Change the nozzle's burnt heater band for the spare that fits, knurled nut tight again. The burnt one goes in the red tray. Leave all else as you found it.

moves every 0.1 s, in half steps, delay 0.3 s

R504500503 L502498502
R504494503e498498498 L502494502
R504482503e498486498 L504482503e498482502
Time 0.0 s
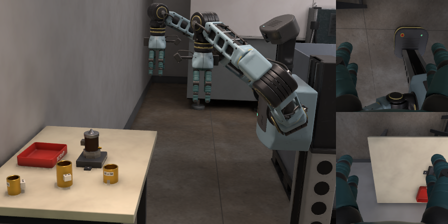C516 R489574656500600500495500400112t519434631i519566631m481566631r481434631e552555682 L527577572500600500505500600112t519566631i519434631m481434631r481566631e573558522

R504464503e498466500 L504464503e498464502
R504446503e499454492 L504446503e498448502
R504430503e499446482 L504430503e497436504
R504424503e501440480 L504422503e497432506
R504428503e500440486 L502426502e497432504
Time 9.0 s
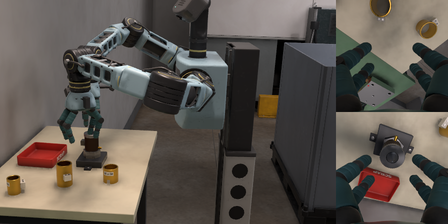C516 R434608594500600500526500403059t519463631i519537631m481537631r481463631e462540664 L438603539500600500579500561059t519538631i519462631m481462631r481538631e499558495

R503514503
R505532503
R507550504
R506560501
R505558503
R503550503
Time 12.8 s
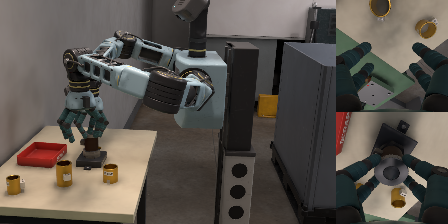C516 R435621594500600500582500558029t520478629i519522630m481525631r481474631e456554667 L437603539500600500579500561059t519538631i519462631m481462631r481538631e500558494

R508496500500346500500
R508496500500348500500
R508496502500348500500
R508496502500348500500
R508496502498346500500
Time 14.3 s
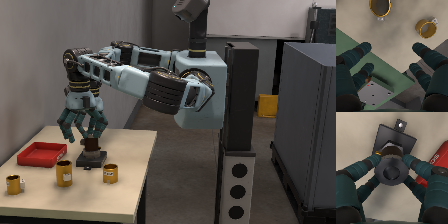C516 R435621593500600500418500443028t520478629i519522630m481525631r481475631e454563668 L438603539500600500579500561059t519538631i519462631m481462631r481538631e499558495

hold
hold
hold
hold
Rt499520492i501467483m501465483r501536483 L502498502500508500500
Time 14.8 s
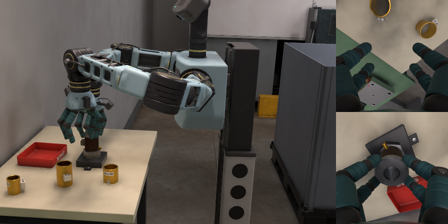C516 R435621593500600500453500412028t520478629i519522630m481525631r481475631e453564668 L438603539500600500579500561059t519538631i519462631m481462631r481538631e499558495

R503498505500504500500t500507498i500488496m500487496r500513496 L502498502500516500500
R503498505500518500500t500499500i500501500m500501500r500499500 L503496503500528500500
R503498505500538500500t500497500i500503500m500503500r500497500 L503496503500538500500
R503498503500574500500t500495500i500504500m500504500r500495500 L503496503500544500500
R502498502500608500500t499493501i500507500m500505500r500494500 L502498502500548500500
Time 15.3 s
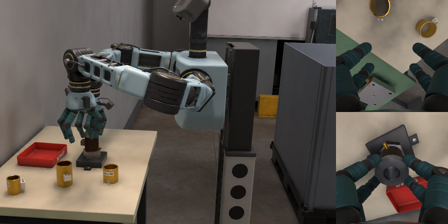C516 R435621593500600500452500412032t520477630i519525631m481527631r481474631e453564668 L437603539500600500583500556059t519538631i519462631m481462631r481538631e499558495

R502498502500634500500t499494501i500507500m500504500 L502498502500550500500e500494502
R502498502500646500500r500498500 L502496502500550500500
R503498503500650500500i500502500m500501500e503484497 L504496501500550500500
R503498503498650500500 L504496501498550500500
R504498501498652502500i500499500 L504496501498550500500
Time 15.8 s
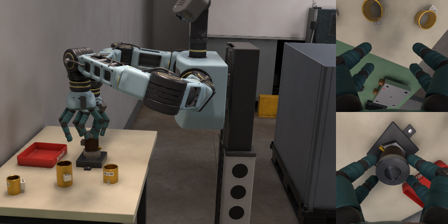C516 R435620594500600500408500461047t519469631i519533631m481532631r481468631e454563668 L438602539500600500596500528059t519538631i519462631m481462631r481538631e499558495

R502498502500652502500 L503496503500550500500
R502500502500652500500 L502496502500550500500
R502500502500652500500 L502496502500550500500
R502498500500652500500 L502498500500550500500
R503498503500652500500 L504496501500550500500
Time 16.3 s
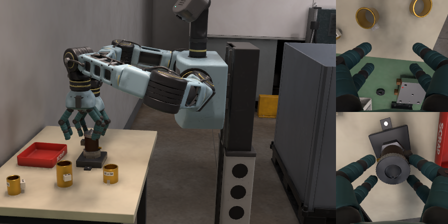C516 R435620594500600500417500556048t519468631i519533631m481533631r481468631e454560668 L438602539500600500600500495059t519538631i519462631m481462631r481538631e499558495

R503498503500652502500e505480495 L504496501500550500500
R503498503500652502500 L503496503500550500500
R502498502500652502500 L503496503500552500500
R502498502500652500500 L503496503500552500500
R502500500498652500500 L502496502500550500500
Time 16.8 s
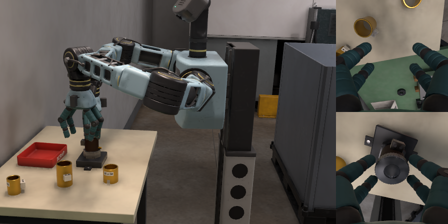C516 R435620594500600500503500600048t519468631i519532631m481533631r481468631e455557667 L438601539500600500593500462059t519538631i519462631m481462631r481538631e499559495

R502500502500652500500 L502498502500550500500
R502500502500652500500e508478492 L502498500500550500500
R502498502500652500500 L504496501500550500500
R502498502500652500500 L504496501500550500500e500494502
R504498501500652500500 L503496503500546500500
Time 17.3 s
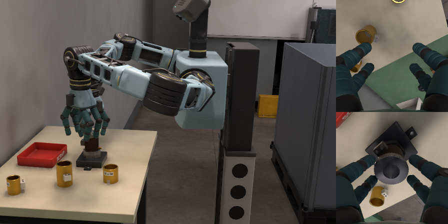C516 R435621594500600500581500559048t519468631i519532631m481533631r481468631e456553667 L438601539500600500577500436059t519538631i519462631m481462631r481538631e499559495

R503498503500652500500 L502496502500540500500
R502498502500652500500 L502498502500532500500
R502498502500652500500
R502498502500652500500
R502498502500652502500
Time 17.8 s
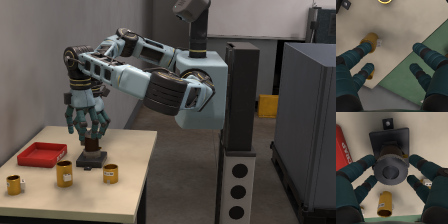C516 R435620594500600500593500464048t519468631i519532631m481533631r481468631e458548665 L438601539500600500554500416059t519538631i519462631m481462631r481538631e499559495

R503498503500644502500
R502500502500606500500
R502498502500564500500
hold
hold
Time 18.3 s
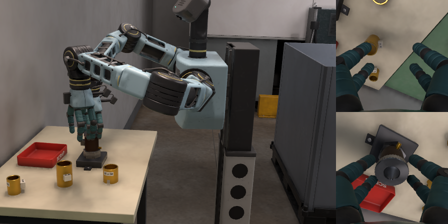C516 R435620594500600500521501402048t519468631i519532631m481533631r481468631e460544663 L438601539500600500548500412059t519538631i519462631m481462631r481538631e499559495

hold
hold
Rt500504500i500495500m500495500r500505500
hold
Rt500504500m500495500
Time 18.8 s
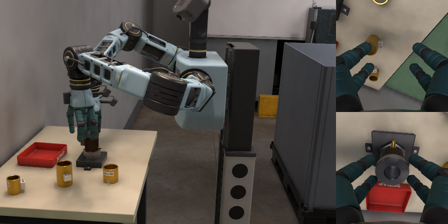C516 R435620594500600501502501400048t519468631i519532631m481533631r481468631e461543662 L438601539500600500548500412059t519538631i519462631m481462631r481538631e499559495

Rt500504500i500495500m500495500r500504500
Rt500504500i500495500m500495500r500504500
Rt500504500m500501500r500499500
R503500503498492500500t500504499i500492498m500492498r500508498
R503500503498454500500t500516495i500475491m500473491r500527491
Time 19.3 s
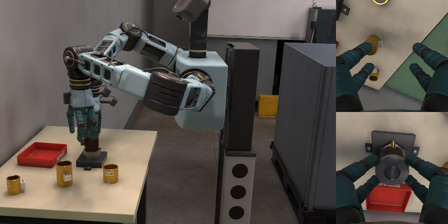C516 R435620594500600501502501400036t519474631i519527631m481528631r481472631e461543662 L438601539500600500548500412059t519538631i519462631m481462631r481538631e499559495

R502500502500408500500t500522492i500466485m500464485r500535485
R502498502500370500500i500468486m500466485
R502498502500352500500t499522491i500466483m500463482r500537482
R502498500500346500500t499525489i500462479m500460478r500541478e488526508
R502498500500344500500t499527487i500459476m500456475r500544475
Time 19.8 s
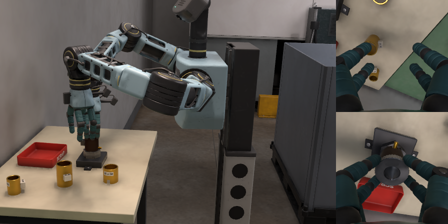C516 R435620594500600500546500411030t520477630i519523630m481525631r481474631e459545664 L438601539500600500548500412059t519538631i519462631m481462631r481538631e499559495

R502498500500342500500
R504498501500342500500 L504498501
R504498501500342500500
R504498499500342500500
R504498499500342500500
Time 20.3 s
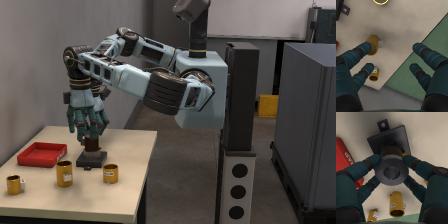C516 R435620594500600500600500494028t520478630i519523630m481525631r481474630e457550666 L438601539500600500548500412059t519538631i519462631m481462631r481538631e499559495

R506498499500340500500
R506498499500340500500
R506498499500340500500
R506498499500342500500e496516499
R508498502500342502500
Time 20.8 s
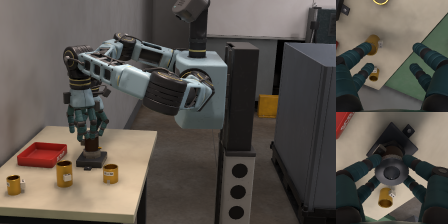C516 R435620594500600500564500577028t520478630i519523630m481525631r481474630e455555667 L438601539500600500548500412059t519538631i519462631m481462631r481538631e499559494

R508498502500342500500
R508498502500342500500
R508498502500342500500
R508498502500342500500
R507498504500340500500
